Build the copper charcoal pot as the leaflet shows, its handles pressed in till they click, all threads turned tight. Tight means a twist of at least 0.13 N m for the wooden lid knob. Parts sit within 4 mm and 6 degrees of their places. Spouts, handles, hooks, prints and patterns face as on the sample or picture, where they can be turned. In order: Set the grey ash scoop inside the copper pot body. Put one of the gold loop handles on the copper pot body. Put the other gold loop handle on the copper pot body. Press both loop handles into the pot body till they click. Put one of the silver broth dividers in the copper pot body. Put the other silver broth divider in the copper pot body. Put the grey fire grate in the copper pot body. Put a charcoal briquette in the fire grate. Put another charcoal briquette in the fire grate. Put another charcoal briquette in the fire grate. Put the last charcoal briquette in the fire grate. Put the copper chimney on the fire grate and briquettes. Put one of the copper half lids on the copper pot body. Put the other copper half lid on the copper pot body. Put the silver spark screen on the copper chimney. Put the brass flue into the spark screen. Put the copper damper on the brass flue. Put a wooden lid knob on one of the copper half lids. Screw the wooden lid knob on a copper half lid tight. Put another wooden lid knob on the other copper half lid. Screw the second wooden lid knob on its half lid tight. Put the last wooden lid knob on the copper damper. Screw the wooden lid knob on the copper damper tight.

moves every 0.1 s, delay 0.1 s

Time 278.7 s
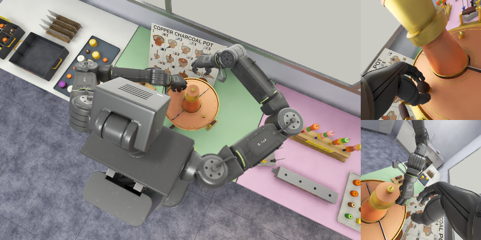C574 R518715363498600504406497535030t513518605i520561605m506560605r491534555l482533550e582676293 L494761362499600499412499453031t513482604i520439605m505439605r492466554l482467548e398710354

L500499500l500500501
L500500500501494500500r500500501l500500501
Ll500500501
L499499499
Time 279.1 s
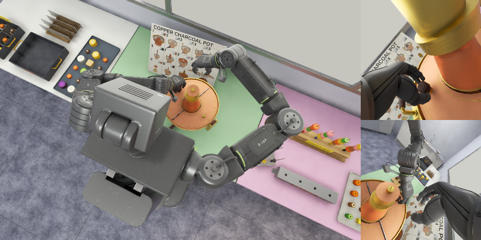C574 R518715362498600504406497535030t513518605i520561605m506560605r491534555l482533550e582676293 L494761363501600500432500427031t513482604i520439605m505439605r492466555l482467549e401716350

Lt500497500i500501500m500503500
L499499499t500495500i500504500m500505500
L499500499500501500500
L499500499500502500500t500496500m500505500
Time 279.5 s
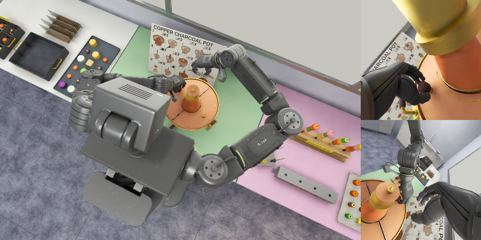C574 R518715363498600504406497535030t513518605i520561605m506560605r492534555l482533550e582676293 L494761363501600500432501427025t513479604i520441605m505442605r492466555l482467550e401716350

L499500499t500501500i500503501m500499500
L499500499500502500500t500498499i499500500m500501499
L499501499500505500500t500493498i499502499m500504498r500500499l500500499
L499501499500522500500t501488497i499504498m500507498r500500497l500500498e492483512
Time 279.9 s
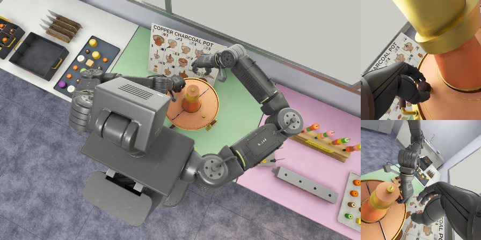C574 R518715363498600504406497535030t513518605i520561605m506560605r491534555l482533550e582676293 L494761363501600500430500428023t513478604i520442605m505442605r492466555l482467550e401715350

L499501499501542501500t500492498m500505498
L499500499501557500500i500503500m500505499l501500498
L499500499500564500500t500492498r500500498l501499498
L499498500499565499500t499491498i499503500m500506499r500500498
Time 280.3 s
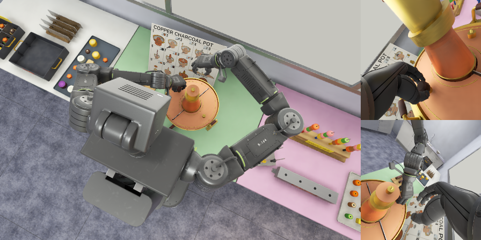C574 R518715362498600504406497535030t513518605i520561605m506560605r492534555l482533550e582676293 L494762362499600501406499467020t514476604i520444605m505443605r492466553l482467547e397705357

L499498501499565499500t499490498i499504499m500507498r500500498l500500498
L500497502500565499500m500508497r500500498l500500498
L501497501500566499500r500500498
L501497500499567499500r500500498l500500498
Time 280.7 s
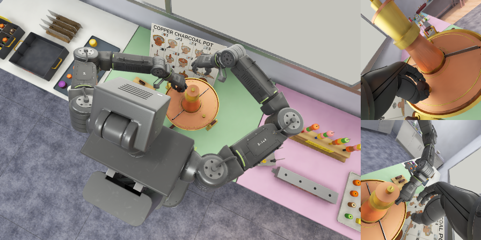C574 R518715363498600504406497535030t513518605i520561605m506560605r491534555l482533550e582676293 L493762363499600501405499530019t514475604i520444605m505443605r492466550l482466545e401696364

L501497498499564499500
L501497498499547499500
L501497497499526499500i500503499r500499499l500499499
hold
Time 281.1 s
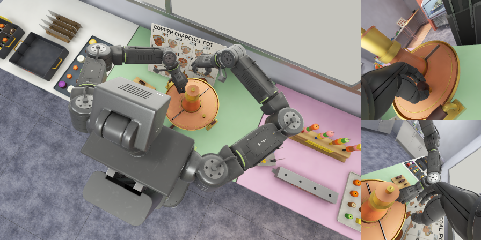C574 R518715363498600504406497535030t513518605i520561605m506560605r491534555l482533550e582676293 L493762363500600501449500586019t514476604i519445605m505444605r492467548l482466543e416696367

Lt498492498i500502500m500506498
Lt498494498i500501500m500505498r499499499
hold
Lt499497499i500501500m500503499
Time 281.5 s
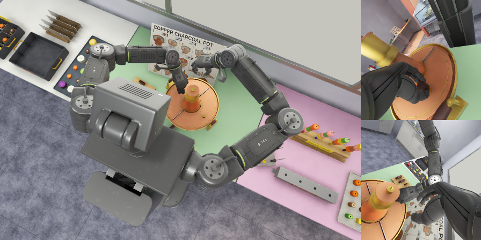C574 R518715362498600504406497535030t513518605i520561605m506560605r492534555l482533550e582676293 L493761363501600500453500588020t513476604i520445605m505443605r492465547l482465543e416696367

L500499499500499500500t501500500i500500499m500501500r501501501
L500498499t500501500i500499500m500499500
L502498498500498500500t500501500i500498500m500498500
L502498498500487500500t500501500i500497500m500497500
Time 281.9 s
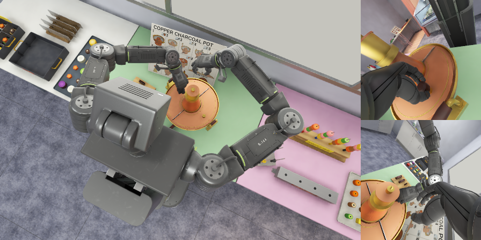C574 R518715363498600504406497535030t513518605i520561605m506560605r491534555l482533550e582676293 L494761363501600500452500588023t513479604i520443605m505442606r492466548l482465543e416696367

L502499498500467500500t500502500i500497500m500497500e478498498
L500500499500449500500
L499499499500438500500t500501500
L499499498500435499500t500501500
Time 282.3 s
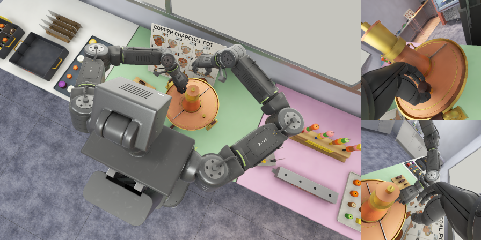C574 R518715363498600504406497535030t513518605i520561605m506560605r491534555l482533550e582676293 L494761363499600501424499565028t513480604i520441605m505439606r493466548l482465543e411696366

L499499497500434499500i500499500r499500502l500501501
L500499496499434498500t499501500r499499504l500502504
L501498497500433498500t499501500r499500504
L501498499501432498500i500499501l501502503
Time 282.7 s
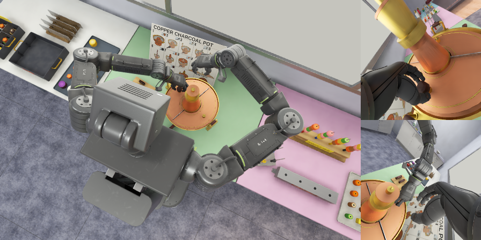C574 R518715363498600504406497535030t513518605i520561605m506560605r491534555l482533550e582676293 L494761362499600499401498488030t513482604i520440605m505439606r492466551l482467546e399700361

L501498501501431498500t500501500r500500502l500500504
L500498501501442498500r500500502
L500498501501462499500
Lr500500502
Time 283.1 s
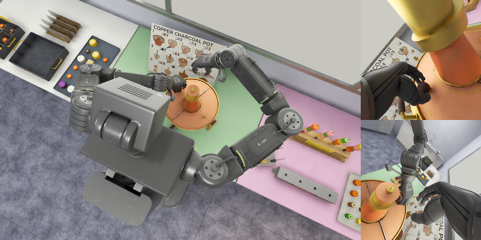C574 R518715362498600504406497535030t513518605i520561605m506560605r491534555l482533550e582676293 L494761362501600499426500432031t513482604i520439606m505439606r492466554l482467549e400711354

hold
L499500499501499500500
hold
hold
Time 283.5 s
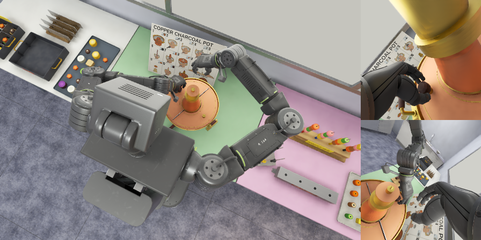C574 R518715363498600504406497535030t513518605i520561605m506560605r492534555l482533550e582676293 L494761362501600500433500426031t513482604i520439606m505439606r492466555l482467550e402714352

Lt500498500i500505500m500503500
L499500499500501500500t500495500i500507500m500506500
L499500500i500507499
L499500500500502500500t500496500i500505499
